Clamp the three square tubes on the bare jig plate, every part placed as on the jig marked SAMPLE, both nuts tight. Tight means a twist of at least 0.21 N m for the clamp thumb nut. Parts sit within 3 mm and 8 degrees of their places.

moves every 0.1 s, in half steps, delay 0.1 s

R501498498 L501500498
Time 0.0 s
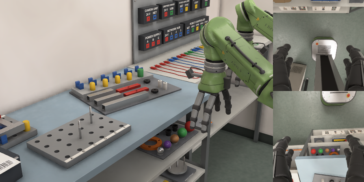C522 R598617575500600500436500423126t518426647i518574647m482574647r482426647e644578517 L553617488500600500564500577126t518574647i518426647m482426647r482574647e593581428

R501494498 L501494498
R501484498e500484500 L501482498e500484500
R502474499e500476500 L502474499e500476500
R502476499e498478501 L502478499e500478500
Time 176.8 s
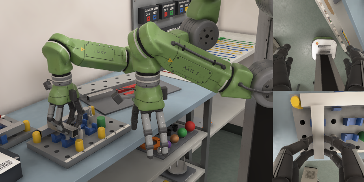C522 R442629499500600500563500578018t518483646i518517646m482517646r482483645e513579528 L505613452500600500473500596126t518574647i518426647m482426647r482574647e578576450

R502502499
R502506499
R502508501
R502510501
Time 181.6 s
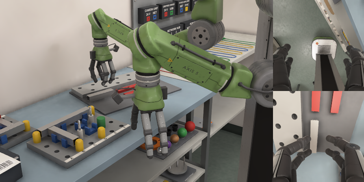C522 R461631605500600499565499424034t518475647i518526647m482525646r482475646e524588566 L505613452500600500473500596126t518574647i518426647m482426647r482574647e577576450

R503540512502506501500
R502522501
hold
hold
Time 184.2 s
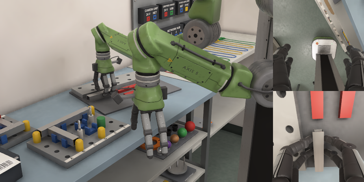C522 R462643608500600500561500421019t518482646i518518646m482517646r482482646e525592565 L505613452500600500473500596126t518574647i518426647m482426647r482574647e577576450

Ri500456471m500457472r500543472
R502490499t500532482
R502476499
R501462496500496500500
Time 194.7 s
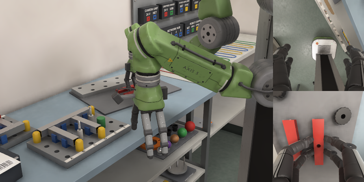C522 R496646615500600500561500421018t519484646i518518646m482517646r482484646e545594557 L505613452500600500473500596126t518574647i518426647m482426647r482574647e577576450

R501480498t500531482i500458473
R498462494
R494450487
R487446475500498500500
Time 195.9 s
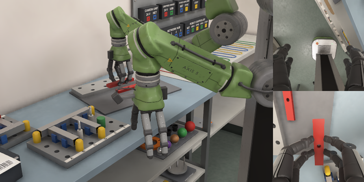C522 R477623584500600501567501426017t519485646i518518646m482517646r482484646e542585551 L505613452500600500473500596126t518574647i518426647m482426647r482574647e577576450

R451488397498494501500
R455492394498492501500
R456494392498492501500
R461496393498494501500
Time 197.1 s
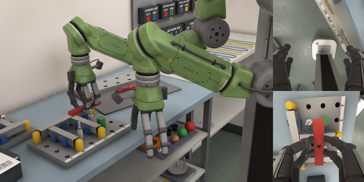C522 R452621518501600501577500436017t519485646i518518646m482517646r482484646e521585535 L505613452500600500473500596126t518574647i518426647m482426647r482574647e578576450

R490512455
R496512476
R499506490
Re514464505
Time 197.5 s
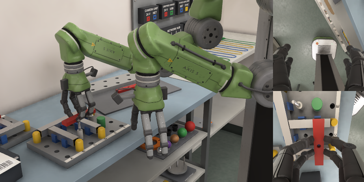C522 R450624509501600501578500437017t519485646i518518646m482517646r482484646e518586533 L505613452500600500473500596126t518574647i518426647m482426647r482574647e578576450

R502498501499498502500
hold
hold
R499500502497500497500
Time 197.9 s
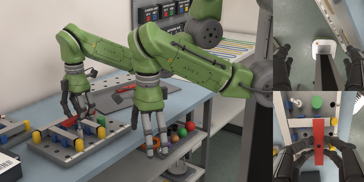C522 R450624509500600500578500438017t519485646i518518646m482517646r482484646e519587533 L505613452500600500473500596126t518574647i518426647m482426647r482574647e578576450

R495502505495500495500
R497502505495498497500
R501502502e499496502
R502504501
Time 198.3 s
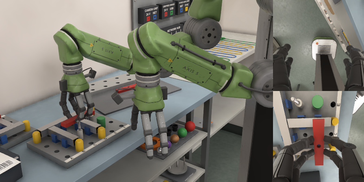C522 R449625509502600497579497439017t519485646i518518646m482517646r482484646e518586534 L505613452500600500473500596126t518574647i518426647m482426647r482574647e578575450

R504506499
R502508499
R502504499
R502502501
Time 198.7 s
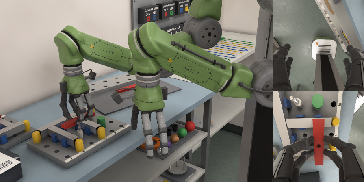C522 R449626509502600497579497438017t519485646i518518646m482517646r482484646e518587534 L505613452500600500473500596126t518574647i518426647m482426647r482574647e578575450

Re500486500
Ri500457472r500542473
hold
R502500499
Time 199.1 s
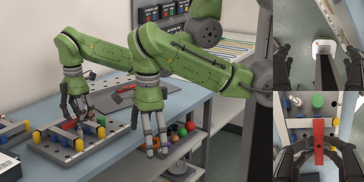C522 R449627509502600497579497438017t519485646i518518646m482517646r482484646e518586534 L505613452500600500473500596126t518574647i518426647m482426647r482574647e578575450

R502508499
R502516499
R502520501
R502520501
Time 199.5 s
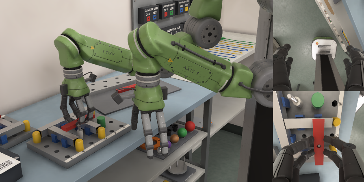C522 R449629509502600497579497438017t519485646i518518646m482517646r482484646e519588534 L505613452500600500473500596126t518574647i518426647m482426647r482574647e578575450

R502516499
R502512499
R502508501
hold
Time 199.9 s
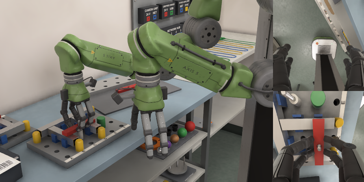C522 R449632509502600497579497439017t519485646i518518646m482517646r482484646e519589534 L505613452500600500473500596126t518574647i518426647m482426647r482574647e578575450

hold
Rt500523488i500465481m500466481r500533481
Rt500508497i500487496m500487496r500512496
Rt500499500i500500501m500500501r500500501
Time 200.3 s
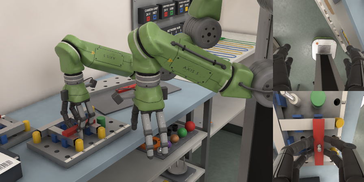C522 R449633509502600497579497438018t519484646i518518646m482518646r482484646e519589534 L505613452500600500473500596126t518574647i518426647m482426647r482574647e578575450

Rt500499500i500501500m500501500r500499500
Rt500498500i500501500m500501500r500499500
Rt500498500i500501499m500501499r500498499
Rt500497499i500503499m500503499r500497499
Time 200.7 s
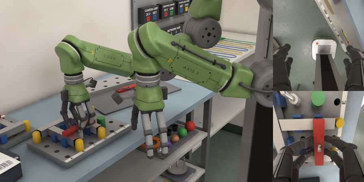C522 R449633509502600497579497438023t519482646i518521646m482520647r482482646e519589534 L505613452500600500473500596126t518574647i518426647m482426647r482574647e578575450

Rt500497499
Rt500498500r500498500
R502498499t500498501i500500501r500498501
R502496499t500498501i500500501m500501501r500498501
R502482499r500498501
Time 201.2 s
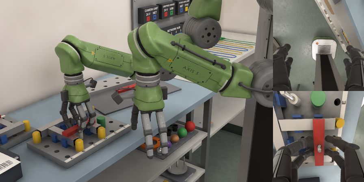C522 R449633509502600497579497438029t519478646i518523646m482523646r482479646e519589534 L505613452500600500473500596126t518574647i518426647m482426647r482574647e578575450

R503468503
R506458515500502500500t500499501
R510458530i500501500r500499500
R519468555502504499500
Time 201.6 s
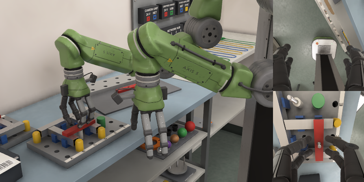C522 R450626511502600497578497438030t519477646i518523647m482524647r482477647e520586535 L505613452500600500473500596126t518574647i518426647m482426647r482574647e578575450

R525482578502504499500
R531492597500506500500
R534498609502506499500
R537500614502508499500
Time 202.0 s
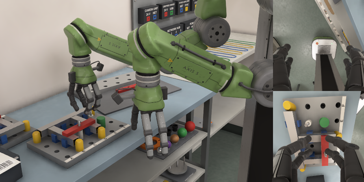C522 R455623529501600497576497435031t519477647i518524647m482524647r482477647e528585542 L505613452500600500473500596126t518574647i518426647m482426647r482574647e578575450

R538500616502508499500
R538500616502506499500
R538500616502506499500
R538500616504508499500
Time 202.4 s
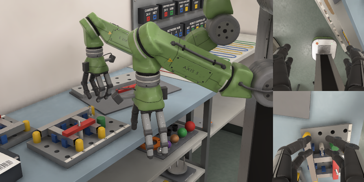C522 R463623554501600497573498431031t519477647i518524647m482524647r482477647e536585548 L505613452500600500473500596126t518574647i518426647m482426647r482574647e578575450

R537500614504508499500
R538502616502506499500
R538502616502506499500
R538502616504508499500
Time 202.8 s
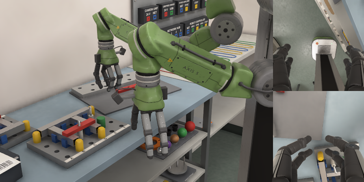C522 R471623578501600497569498427031t519477647i518524647m482524647r482477647e539584553 L505613452500600500473500596126t518574647i518426647m482426647r482574647e577575450

R538504618504508499500
R538508616502506501500
R538512616504506501500
R537522612504508499500
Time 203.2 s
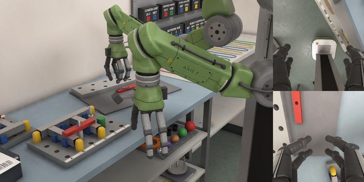C522 R479624603500600498565499424031t519477647i518524647m482524647r482477647e537584560 L505613452500600500473500596126t518574647i518426647m482426647r482574647e578575450

R532530603504508499500
R527540584
R521546563502504501500
R514546538
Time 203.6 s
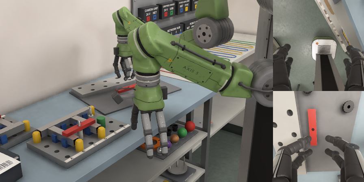C522 R485632623501600499562498421031t519477647i518524647m482524647r482477647e535586568 L505613452500600500473500596126t518574647i518426647m482426647r482574647e578575450

R509542516
R503524503
R502508499
hold
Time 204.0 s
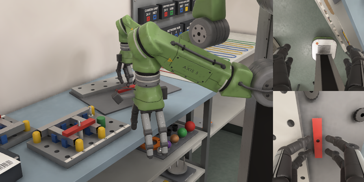C522 R487639627501600499561499421031t519477647i518524647m482524647r482477647e535588569 L505613452500600500473500596126t518574647i518426647m482426647r482574647e578575450

hold
R502506499t500501500i500499500m500499500r500501500
R504514499502498501500
R504516499
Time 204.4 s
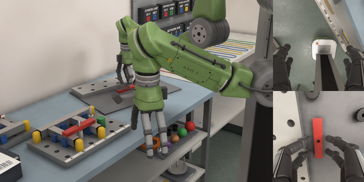C522 R487640627500600500561500421031t519477647i518524647m482523647r482477647e536589568 L505613452500600500473500596126t518574647i518426647m482426647r482574647e577575450

R503516497i500499500
R502514499
R502510499
hold
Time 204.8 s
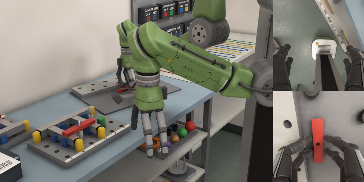C522 R487644627500600501561500421029t519477647i518523647m482523647r482477647e536590568 L505613452500600500473500596126t518574647i518426647m482426647r482574647e577575450

hold
R505498495
R509498489
R511498489
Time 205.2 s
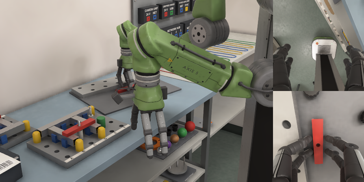C522 R487645627500600501561501421029t519477647i518523647m482523647r482477647e537591567 L505613452500600500473500596126t518574647i518426647m482426647r482574647e577575450

R509498489
hold
hold
R499500502
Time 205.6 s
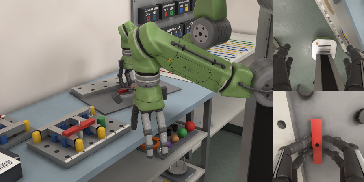C522 R488644625500600501561501421029t519477647i518523647m482523647r482477647e538591566 L505613452500600500473500596126t518574647i518426647m482426647r482574647e577575450

R497502505
R499504504
R500506500
hold
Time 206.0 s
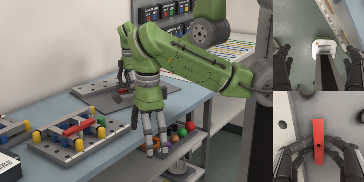C522 R488645626500600500561500421029t519477647i518523647m482523647r482477647e537591567 L505613452500600500473500596126t518574647i518426647m482426647r482574647e577575450

hold
R502502499
hold
Rt500504500i500497500m500497500r500503500
Rt500506500i500495500m500495500r500505500
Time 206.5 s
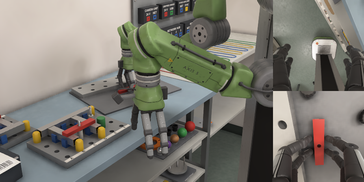C522 R488645626500600501562500421028t519478647i518522647m482523647r482478647e537591567 L505613452500600500473500596126t518574647i518426647m482426647r482574647e577575450

hold
Rt500506500i500495500m500495500r500505500
Rt500501500i500500499m500494500r500505500
Rm500499500r500502500
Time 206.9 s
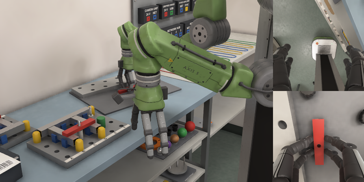C522 R488645626500600501562501421022t519482647i518521647m482520647r482483647e537591567 L505613452500600500473500596126t518574647i518426647m482426647r482574647e578575450

Rt500514494i500481493m500481493r500517493
Rt500526487i500464482m500465482r500533482
R502500499t500533480i500454471m500454470r500543470
R501486498i500456472r500542471
R501470496m500457472r500542472
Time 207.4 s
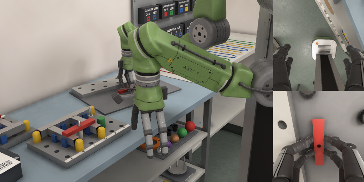C522 R488645626500600500561500421017t519485646i518518646m482518646r482485646e537591567 L505613452500600500473500596126t518574647i518426647m482426647r482574647e577575450

R497454488500494500500t499531482
R496446476500488500500
R489444459500478500500
R482444443500466500500
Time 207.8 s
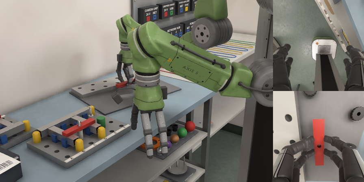C522 R486635621500600501568501427017t518485646i518518646m482518646r482485646e537588565 L505613452500600500473500596126t518574647i518426647m482426647r482574647e577575450

R475450422500454500500
R469456407498446499500
R465464395498440499500
R464472392498438501500
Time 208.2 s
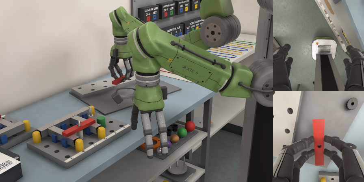C522 R479625602500600501591500458017t518485646i518518646m482518646r482485646e539583557 L505613452500600500473500596126t518574647i518426647m482426647r482574647e577575450

R463478388498436501500
R463484388498436501500
R463488388498434501500
R461492388498434501500
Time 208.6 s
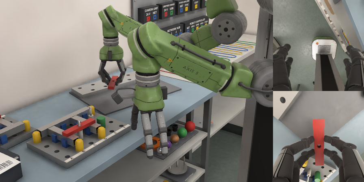C522 R470622579500600501600500504017t518485646i518518646m482518646r482485646e540581551 L505613452500600500473500596126t518574647i518426647m482426647r482574647e577575450

R461494388498436501500
R464494390498436501500
R464496392498436501500
R466498397498440501500
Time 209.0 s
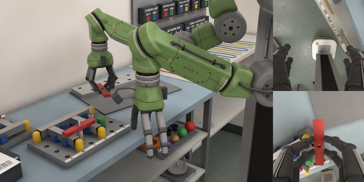C522 R462621555500600501587500550017t518485646i518518646m482518646r482485646e536579547 L505613452500600500473500596126t518574647i518426647m482426647r482574647e577575450

R469500409498448501500
R475502422498456501500
R482510443498466501500
R490516463499478502500
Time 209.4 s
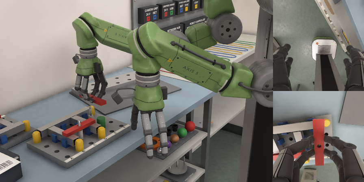C522 R456622539501600500566499575017t518485646i518518646m482518646r482485646e531578544 L505613452500600500473500596126t518574647i518426647m482426647r482574647e578575450

R495510483499490502500
hold
R502498499
hold
